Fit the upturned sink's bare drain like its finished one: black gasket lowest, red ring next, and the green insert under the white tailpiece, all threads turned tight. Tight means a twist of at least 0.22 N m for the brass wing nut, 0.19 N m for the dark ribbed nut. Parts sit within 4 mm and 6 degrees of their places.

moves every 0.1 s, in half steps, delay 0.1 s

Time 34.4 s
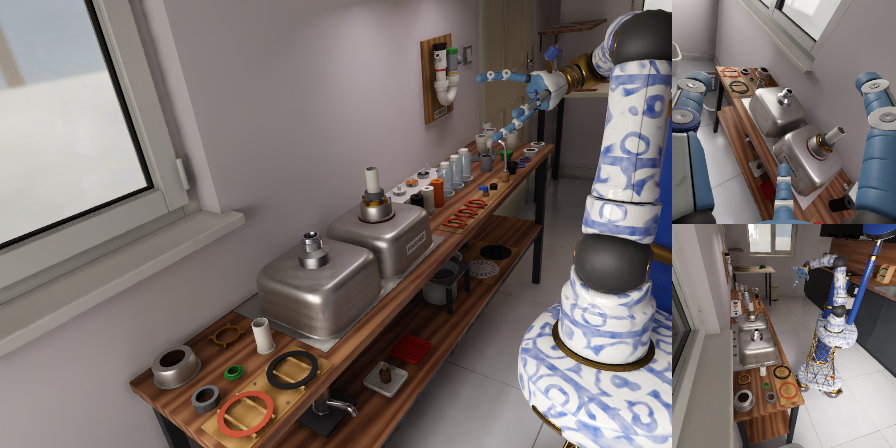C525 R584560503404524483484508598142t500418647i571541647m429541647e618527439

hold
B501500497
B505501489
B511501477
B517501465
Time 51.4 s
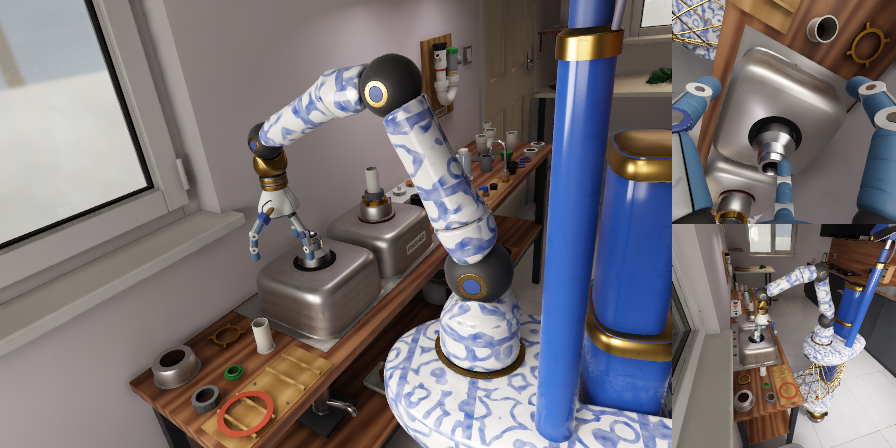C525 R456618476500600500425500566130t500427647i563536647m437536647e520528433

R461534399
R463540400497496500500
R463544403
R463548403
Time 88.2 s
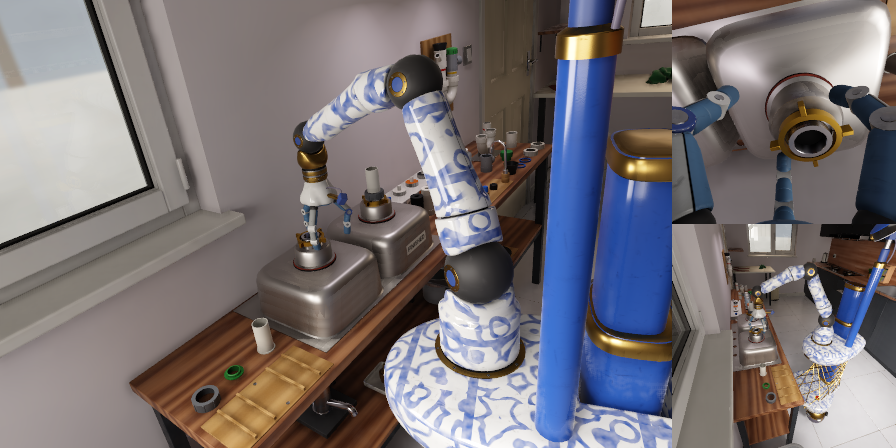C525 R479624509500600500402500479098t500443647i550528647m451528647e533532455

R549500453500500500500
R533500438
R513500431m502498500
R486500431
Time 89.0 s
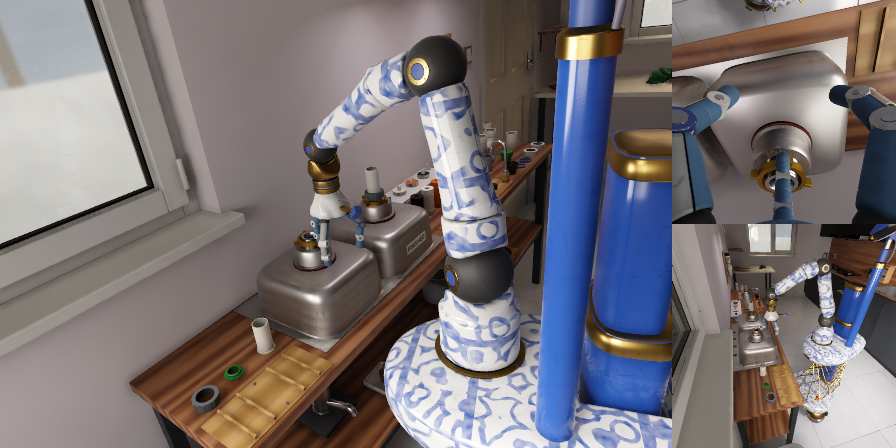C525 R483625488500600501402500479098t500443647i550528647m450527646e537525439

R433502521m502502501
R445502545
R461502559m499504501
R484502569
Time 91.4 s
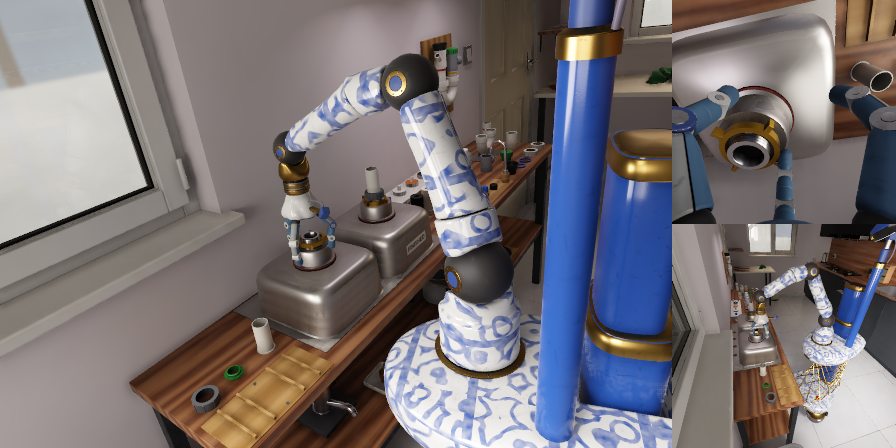C525 R467626496500600500402500479095t500443647i550528647m455528647e529532453

R543500560m495501500
R559500539m495500500
R568500517
R570500493m497497499
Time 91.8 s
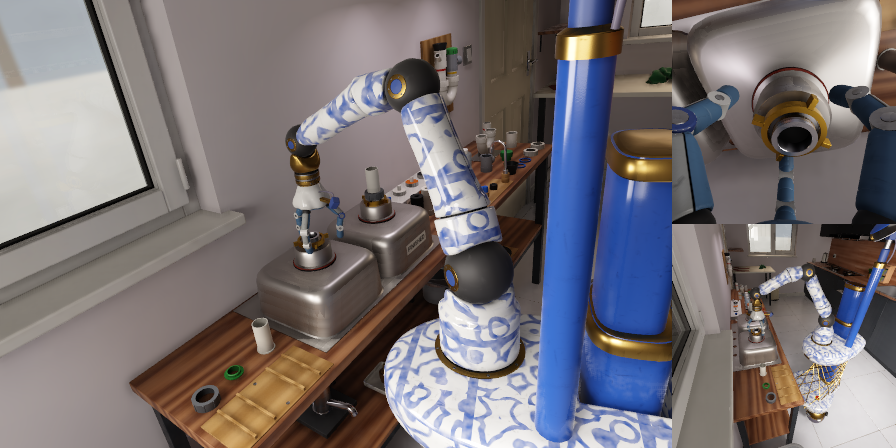C525 R475626508500600500402500479098t500443647i550528647m451532647e532534458

R566500470
R551500451m500496500
R531500437m502496500
R507500429m503497500
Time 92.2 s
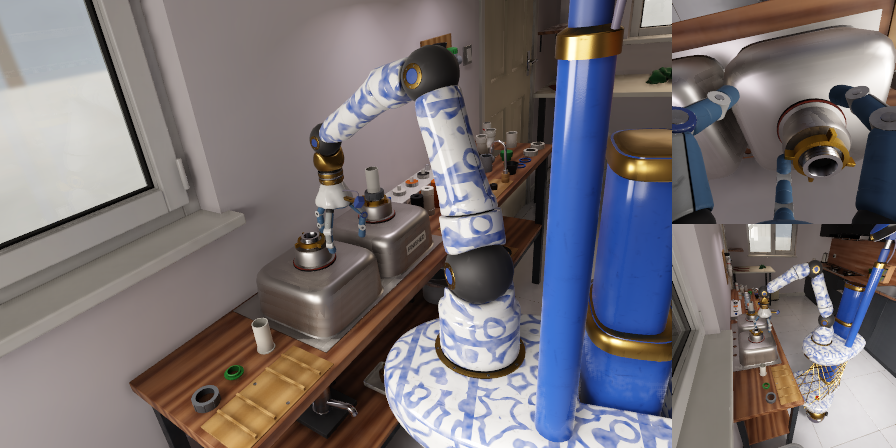C525 R489626502499600501402500479100t500443647i550528647m446530646e539527446

R486500429m505497500
R462500440m505498500
R443500455m505499501
R432500477m505501501
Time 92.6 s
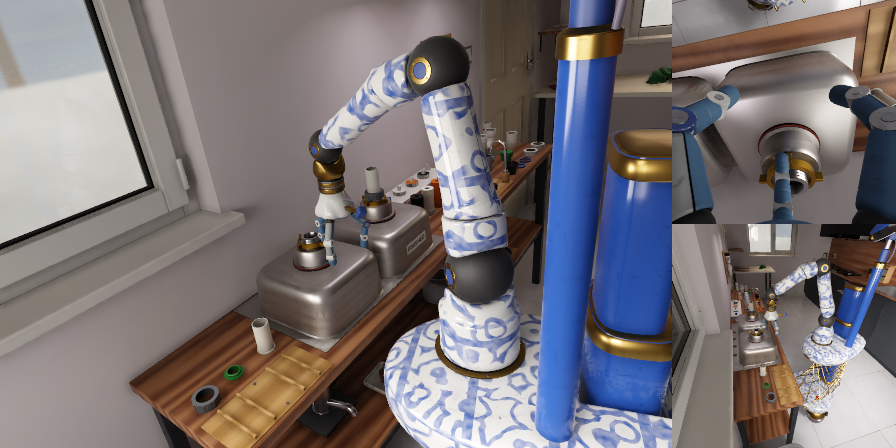C525 R486626489500600501402500479098t500443647i550528647m449526646e539525440

R428500500
R434502527m502503500
R445502545m500504500
R466502560m499504500
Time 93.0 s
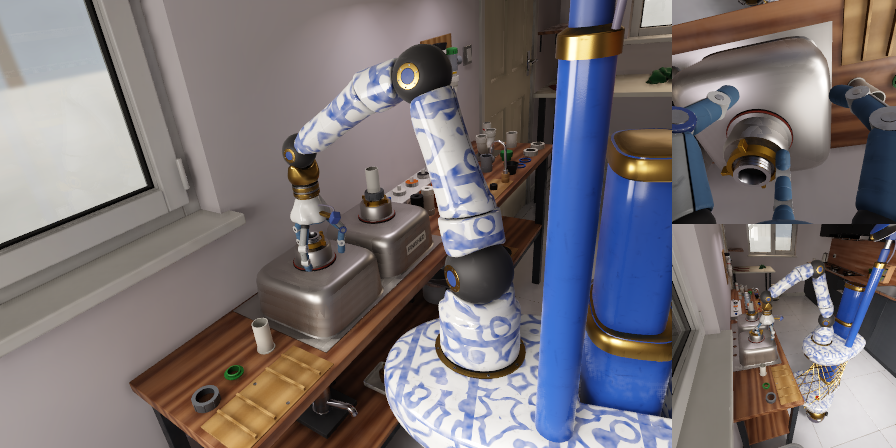C525 R472626489500600500402500479095t500443647i550528647m454526647e533528448

R486500570m498504500e491528553
R512500572m496503500
R534500564
R554500548m495500500
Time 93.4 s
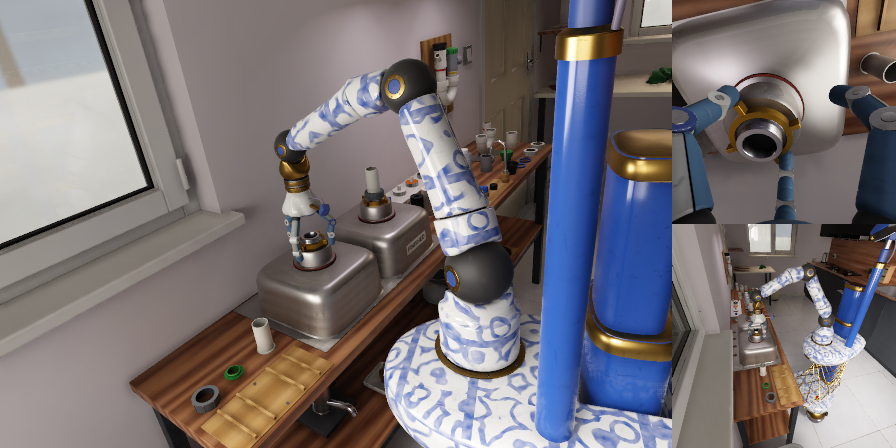C525 R468626502500600500402500479096t500443647i550528647m454530647e530534458

R566500528m496499500
R572500503m496498500
R568498480m498497499
R557498457m499496499
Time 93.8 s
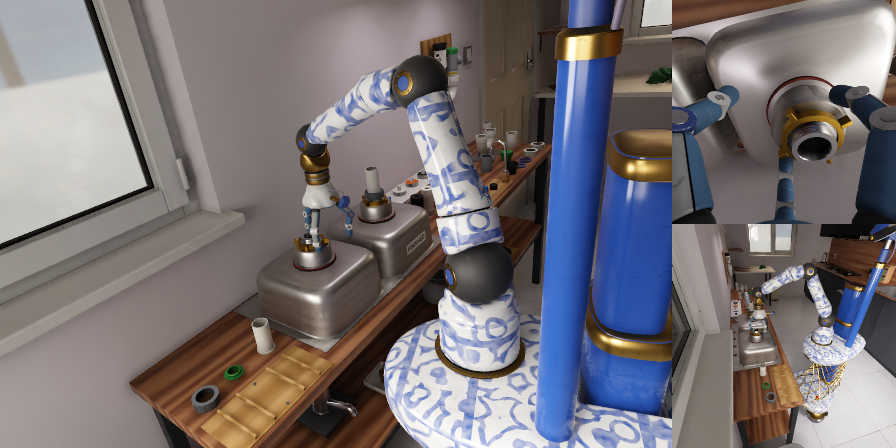C525 R480626508500600500402500479100t500443647i550528647m449532647e535532457

R540498442m501496500
R517500432
R496500429m504497500
R469500435
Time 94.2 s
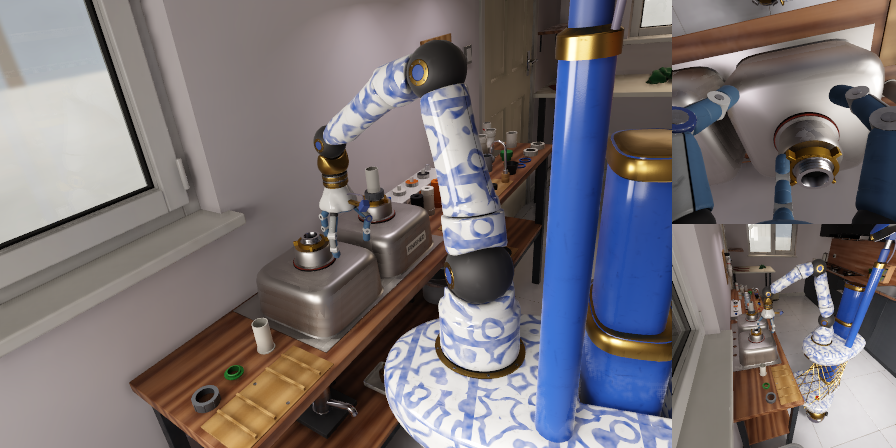C525 R489626498500600501402500479100t500443647i550528647m446528646e540527445

R451498446m505499500
R437500469m505500501
R430500489m504502501
R430500516m503503501
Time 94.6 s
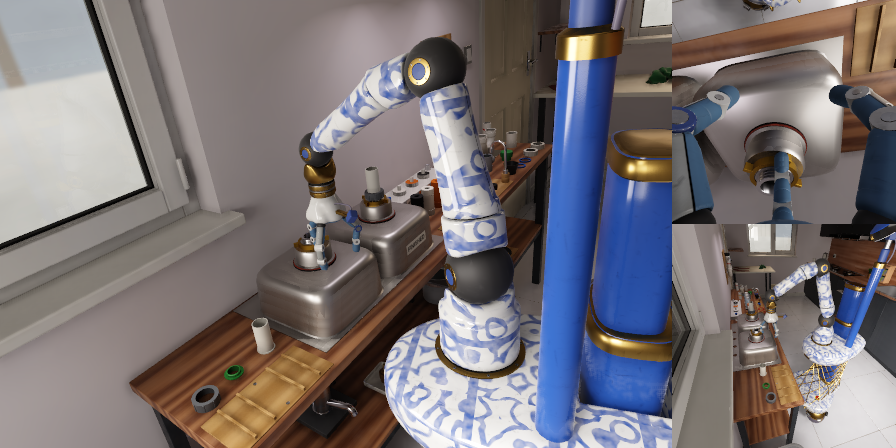C525 R479626487500600501402500479097t500443647i550528647m451525646e536527444

R440500532
R465502528m500504500
R488502511
Rm498503500
